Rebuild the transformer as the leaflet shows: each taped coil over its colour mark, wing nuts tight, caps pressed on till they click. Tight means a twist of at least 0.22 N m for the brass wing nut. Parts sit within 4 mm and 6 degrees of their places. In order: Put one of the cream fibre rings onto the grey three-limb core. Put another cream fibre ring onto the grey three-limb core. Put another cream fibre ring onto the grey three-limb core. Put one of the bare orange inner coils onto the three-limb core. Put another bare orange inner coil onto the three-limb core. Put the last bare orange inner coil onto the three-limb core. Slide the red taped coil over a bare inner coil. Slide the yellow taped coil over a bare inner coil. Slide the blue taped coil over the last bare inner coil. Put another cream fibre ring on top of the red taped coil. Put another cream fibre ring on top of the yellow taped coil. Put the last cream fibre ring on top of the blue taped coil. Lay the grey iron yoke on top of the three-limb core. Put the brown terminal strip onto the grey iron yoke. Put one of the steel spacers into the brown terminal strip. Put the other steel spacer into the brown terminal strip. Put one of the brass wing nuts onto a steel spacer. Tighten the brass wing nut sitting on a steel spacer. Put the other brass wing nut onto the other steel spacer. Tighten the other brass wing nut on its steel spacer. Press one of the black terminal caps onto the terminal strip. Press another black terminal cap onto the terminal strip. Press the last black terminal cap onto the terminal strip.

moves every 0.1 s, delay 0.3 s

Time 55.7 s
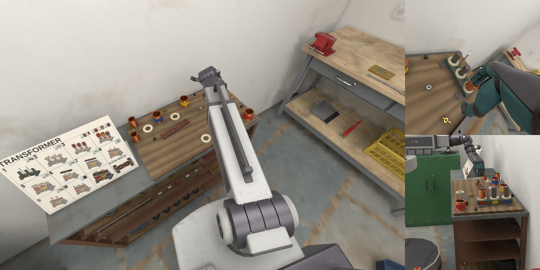C555 R510662425501600501540499592055t515513622i521583623m504583623r488583620l473583606e508613375

R445498471499487501500
R444500472499487501500
R443501474499487501500
R442502476500487501500
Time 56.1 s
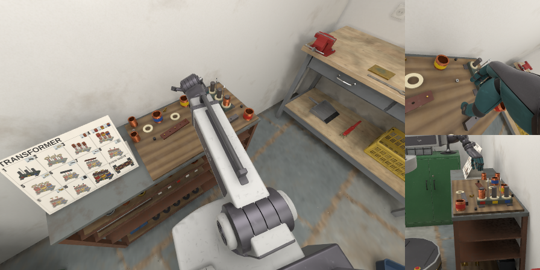C555 R486660411501600501520499598055t515513622i521583623m504583623r488583620l473583606e494611361

R442503477500487501500
R442504478499487501500
R441506480499486501500
R441507482499486501500
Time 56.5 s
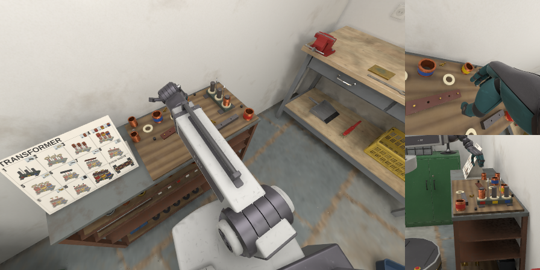C555 R458661397501600501498499600055t515513622i521583623m504583623r488583620l473583606e479612351

R441509483499485501500
R440511485499484501500
R442514487500483501500
R446516490500482501500
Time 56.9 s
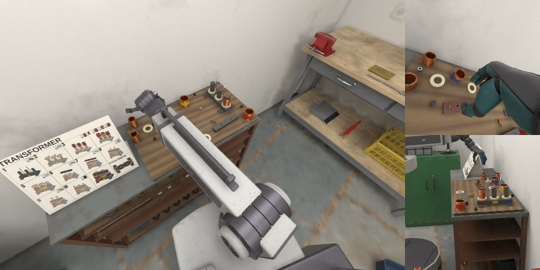C555 R435664389501600501478500598055t515513622i521583623m504583623r488583620l473583606e462614346

R456518493499482501500
R468519496499483501500
R481517499500486501500
R491514500500490501500
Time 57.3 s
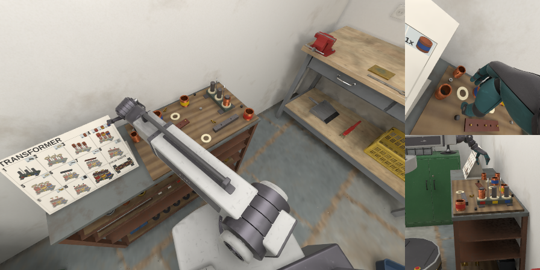C555 R412670384501600501453500588055t515513622i521583623m504583623r488583620l473583606e447619345

R497508501500494501500
hold
hold
R501501501499500501500
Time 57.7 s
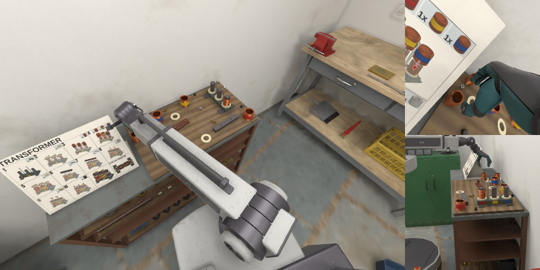C555 R406676383501600501440499580055t515513622i521583623m504583623r488583620l473583606e445624347

hold
hold
hold
hold
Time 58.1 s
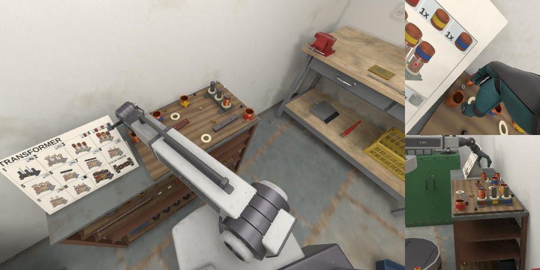C555 R406677383500600500439500579055t515513622i521583623m504583623r488583620l473583606e446624347

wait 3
R501508500
R500518498
R499523497
R499524497
R499521498
R500517499
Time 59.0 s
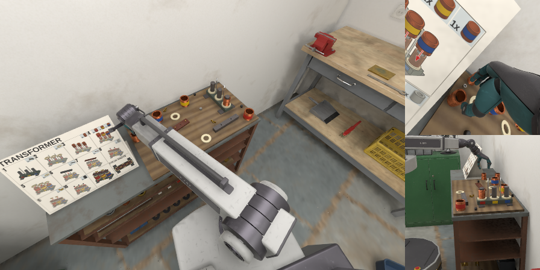C555 R406682382500600500439500579055t515513622i521583623m504583623r488583620l473583606e445630347

R501511501
R501507501
R501503501
R500501501
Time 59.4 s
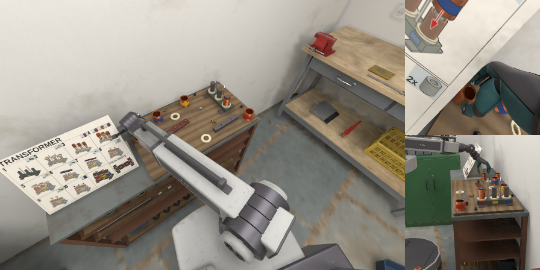C555 R406690381500600500439500579055t515513622i521583623m504583623r488583620l473583606e445636346

hold
hold
Rt500501500i500497500m500499500r500498500l499505499
Rt500504500i500493500m500495500r500495500l499502500
